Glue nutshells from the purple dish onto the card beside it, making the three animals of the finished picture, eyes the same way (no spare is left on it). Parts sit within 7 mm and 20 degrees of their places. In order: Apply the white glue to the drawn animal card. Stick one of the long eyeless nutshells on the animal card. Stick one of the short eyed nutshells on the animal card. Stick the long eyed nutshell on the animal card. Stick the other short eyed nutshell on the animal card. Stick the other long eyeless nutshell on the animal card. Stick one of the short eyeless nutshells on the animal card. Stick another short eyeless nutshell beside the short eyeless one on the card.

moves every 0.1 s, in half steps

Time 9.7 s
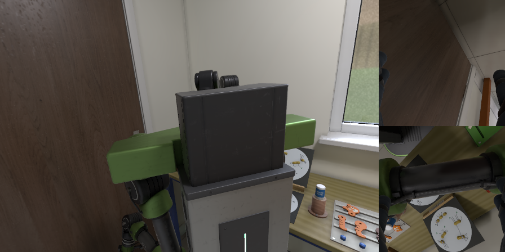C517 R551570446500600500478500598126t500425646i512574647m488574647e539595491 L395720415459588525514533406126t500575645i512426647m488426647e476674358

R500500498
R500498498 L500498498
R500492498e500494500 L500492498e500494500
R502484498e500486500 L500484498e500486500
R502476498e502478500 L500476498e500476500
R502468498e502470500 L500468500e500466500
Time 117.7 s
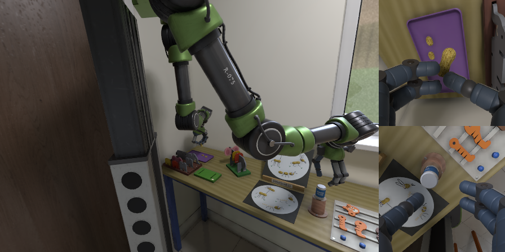C517 R622607393500600500512500401044t500469646i512530647m488530647e540544355 L510618538505598522413515453002t500510630i512489632m488493630e492554456

L595378402536502476500
L619422380526498468500
L632458367515494461500
L636482359499486458500
L637494355483480457500
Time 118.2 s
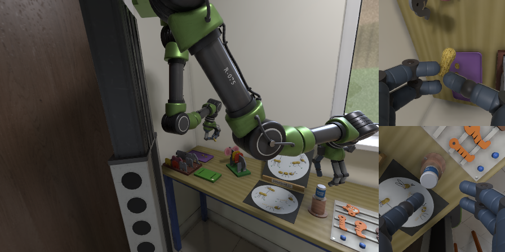C517 R622607393500600500512500401044t500469646i512530647m488530647e540544355 L533605516523591535420539454002t500510630i512489632m488493630e479552439

L635498353469474458500i500506496
L631498349461472461500
L625500344454470471500
L622498340449468478500
L616498334447468490500
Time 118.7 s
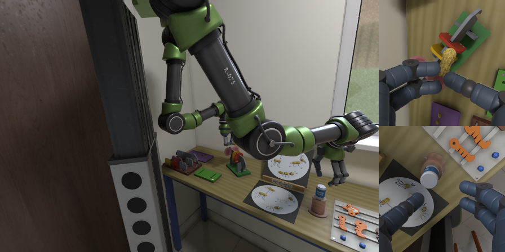C517 R622607393500600500512500401044t500469646i512530647m488530647e540544355 L558605488537591520440540431002t500510630i512490631m488493630e474552443

L608498327448466502500
L595500320451464517500
L581506315456462529500
L571530317465460538500
L567560324473460544500
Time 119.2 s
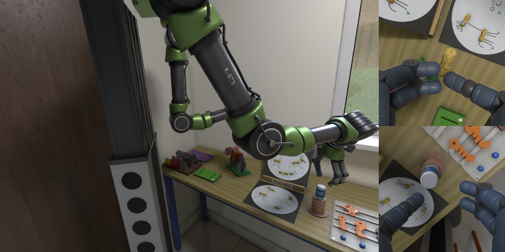C517 R622607393500600500512500401044t500469646i512530647m488530647e540544355 L575607455522597502457512411002t500510630i512490631m488493630e483554453

L565596340483458545500
L568622358491458541500
L569642377496458530500
L568652391499458518500
L559650406499466508500
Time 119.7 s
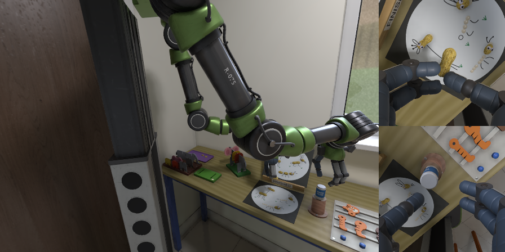C517 R622607393500600500512500401044t500469646i512530647m488530647e540544355 L588631430500600501481501402002t500510630i512490631m488493630e505553454

L550638423498474502500
L534610446
L520580467
L509546485500496498500
hold
